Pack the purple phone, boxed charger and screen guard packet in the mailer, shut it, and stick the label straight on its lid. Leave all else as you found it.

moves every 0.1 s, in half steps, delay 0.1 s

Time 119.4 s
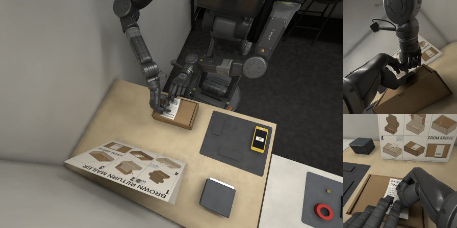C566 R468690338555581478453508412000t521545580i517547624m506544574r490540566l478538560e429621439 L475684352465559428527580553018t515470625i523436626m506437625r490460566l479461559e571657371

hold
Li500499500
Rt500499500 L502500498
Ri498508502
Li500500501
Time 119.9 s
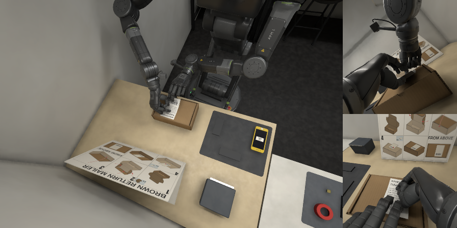C566 R468690338555581478453508412000t521545580i517547624m506544574r490540566l478538560e429621439 L475684352465559428527580553018t515470625i524437625m506437625r490460566l479461559e571657371

Ri498507502
Ri498509503 Li500500501
Ri498508503
Ri498507502 L505498507t499501500
Ri498508502 L509500516
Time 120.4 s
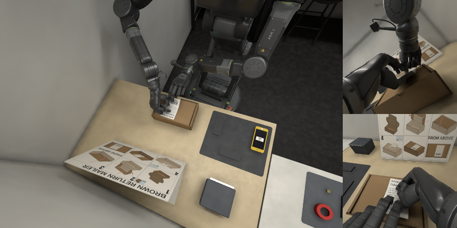C566 R468690338555581478453508412000t521544580i517548624m506544574r490540566l478538560e429621439 L475684352465559428527580553018t515470625i524436626m506437625r490460566l479461559e571657371

Ri498507502 L510500522
L511498525
Ri498508502 L509498524t501499500
L510500522
L507500514
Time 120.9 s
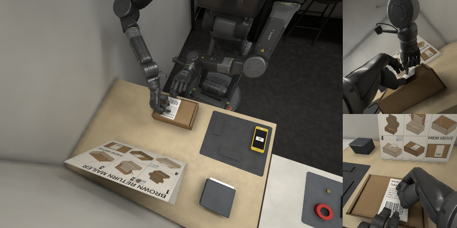C566 R468690338555581478453508412000t521544580i517548624m506544574r490540566l478538560e429621439 L477684358465560428527580553018t515470625i524436626m506437625r490460566l479461559e572659373

Ri498508502
Ri499506502
L500498500
Ri499503501
L518496493e513496484
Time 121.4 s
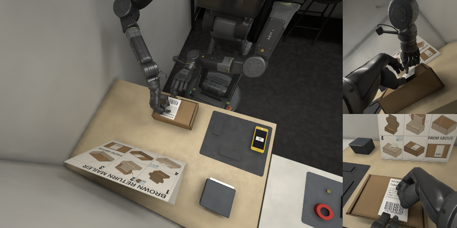C566 R468690338555581478453508412000t521544580i517548624m506544574r490540566l478538560e429621439 L477684359465560428527580553018t515469625i524436626m506437625r490460566l479461559e572660374

Ri499501501 L545496480e539494469
L562496467
R504506503i500499500 L561496461
L545498458
Ri500501500 L523500456
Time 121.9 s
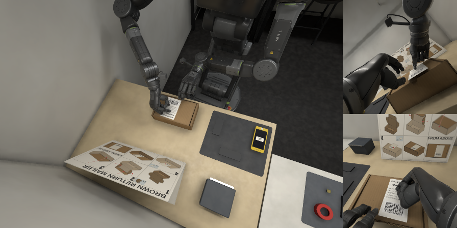C566 R468690337555581478453508412000t521544580i517546624m506544574r490540566l478538560e429621439 L488684352465560428528580553018t515469625i524436626m506437625r490460566l479461559e581658368

Ri500500499 L507506463500500500500
Ri500499499 L502514478
Ri499500500 L502520492
Ri500499500 L502520500e495500503
R507504514 L502516502
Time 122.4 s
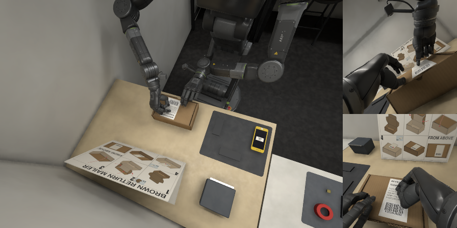C566 R468690337555581478453508412000t521544580i518545623m506544574r490540566l478538560e429621439 L490687345465560428528580553017t515469624i524436626m506437625r490460566l479461559e585657365

R514504531i500498499 L502510500t500503500
R521506549 Lt500505501
R520504553 Lt500507501
R520500551i500499500 Lt500509502
R520500551i500499500 Lt500510502
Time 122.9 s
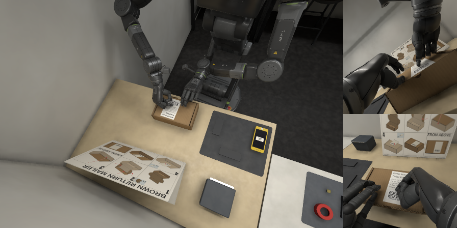C566 R472691348554581478453508412000t521544580i518543622m506544574r490540566l478538560e427624448 L490688346464560428527580553013t515464623i524436626m506437625r490460566l479461559e585657365

R508500544 Lt500511502
R485498534i500502501 Lt500512502
R470496506i499504502e488476508 Lt500512502
R465496471 Lt500513502
R467496440i499504502 Lt500514503
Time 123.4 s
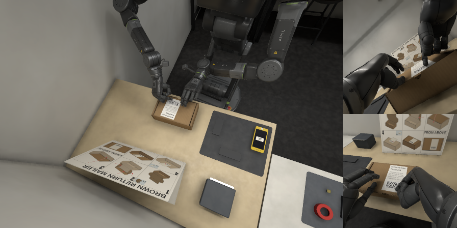C566 R469690354554581478453508412000t521544580i518545623m506544574r490540566l478538560e425623454 L490688346464559428527580553014t515466623i524436626m506437625r490460566l479461559e585657365

R470498427
R478498424i499504501 Lt500515503
R486496428i499503501
R510498441e524492442 Lt500516502
R543498458i499503501 Lt500517502
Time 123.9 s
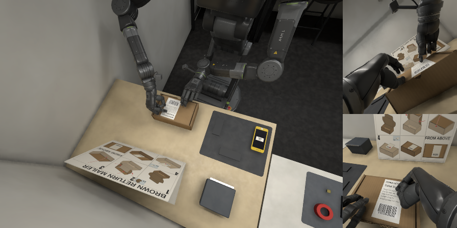C566 R464690335555581479453509412000t521544580i518546624m506544574r490540566l478538560e429618436 L490688346464559428527581553015t515467624i524436626m506437625r490460566l479461559e585657365

R562500488
R557502523i499503501 Lt501518502
R542504555
R533506572i500502501 Lt500518502
R529506579 Lt500519502
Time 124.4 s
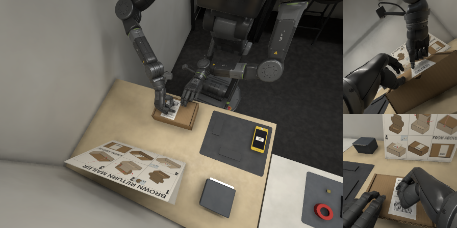C566 R475690339554581479453508412000t521544580i517548625m506544574r490540566l478538560e430623437 L490688345464559428527581553016t515467624i524436626m506437625r490460566l479461559e585657365

R529506581e484518562
R524504566e488510549
R513502535 Lt500519503
R506502511 Lt500520503
Ri499502500
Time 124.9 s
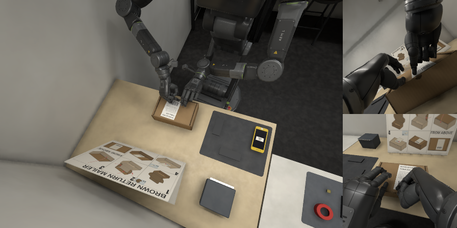C566 R480690353554581478453508412000t521544580i518548625m506544574r490540566l478538560e427627450 L490687345464559428527581553016t515468624i524436626m506437625r490460566l479461559e585657365

hold
R500498502 L504506501t500523502i500498500m500498500
R500476502 L504486501t500530500i500493499m500492500
R500450502i499504501 L510462502t500538498i500487499m500487500
R499426506i499502501 L529448498t500538496i500487500m500487500
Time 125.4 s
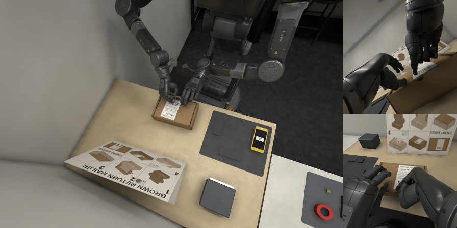C566 R480688353555581479453509412000t521544580i517546624m506544574r490540566l478538560e427626450 L490685345464559428527581553032t516479625i524432625m506432625r490460566l479461559e585657365

R497418514i500502501 L553444492e549478467
R495414517i500501500 L567442489500500500500t501512497e560474465
R496418520 L572440488t501486502e565470468
R498446512 L572442486t501478503e569470473
R499478506 L568446487t500480502e564470478
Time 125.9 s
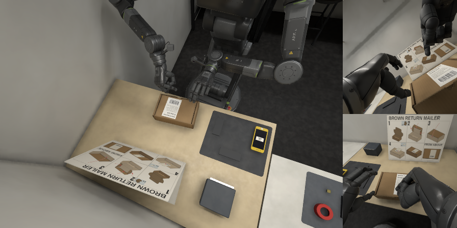C566 R478667357554581478452508412000t521544580i518545624m506544574r490540566l478538560e421615455 L506669343464560428528580553061t517497624i524421626m506421625r490460566l479461559e601650356

Ri500502501 L542466492t498489501
R502498500 Lt498495500
hold
Ri499501500
L502498500
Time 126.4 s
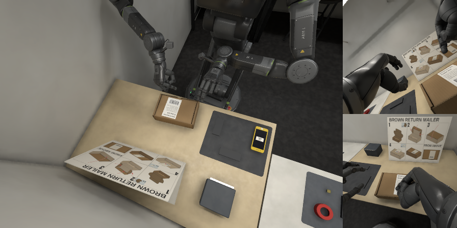C566 R478667357554581479453509412000t521544580i518547624m506544574r490540566l478538560e421614455 L511665341464560428528580553049t515486624i524421626m506421625r490460566l479461559e606647355

hold
hold
Rt500501508i499511503m500500504r500500501
Rt498493528i498527505m499501520r500499513l500498505
Rt495469542i500547503m498522542r498511539l500501526
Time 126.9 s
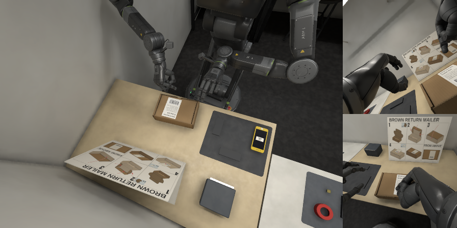C566 R478667357554581479453509412000t521544585i517550625m506543577r490540567l478538560e421614455 L511665341464560428528580553049t515485624i524421626m506421625r490460566l479461559e606647354

Rt495451533i502548499m498555544r496547553l497525546
Rt496453514i502534496m499552527r496564538l493561536
Rt499473500i502518496m500533507r500546514l494561513
Rt500489498i503507498m500517500r501524499l499535497
Rt500497499r501510498l501512496
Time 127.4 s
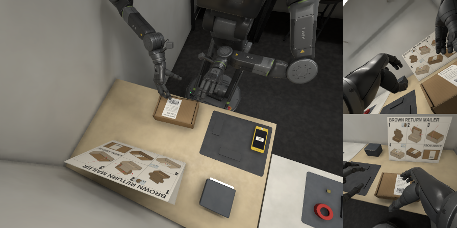C566 R478667357555581479453509412096t515490624i519604625m504599626r487598623l471596606e421614455 L511665341465560428528580553049t515485624i524421626m506421625r490460566l479461559e606647354

Rl501504498
Rl500504498
hold
hold
hold
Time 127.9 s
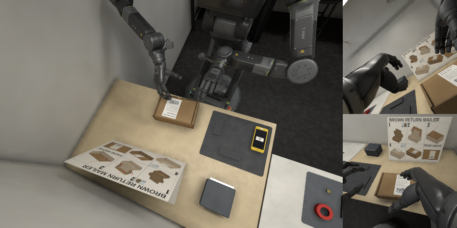C566 R478667357554581479453509412096t515488623i521605624m504607626r488606621l472604602e421614455 L511665341464560428528580553049t515485624i524421626m506421625r490460566l479461559e606647354

hold
hold
hold
hold
hold
